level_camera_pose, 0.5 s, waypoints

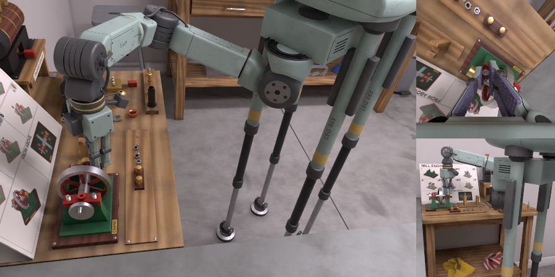R -195 551 543, -1 100 0, 70 0 -71, 13. Base. Camera 666, 6 65 76, 100 -9 0
R451638386499600500570500429013 B500500500

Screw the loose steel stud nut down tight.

R452638386500600500558500419010
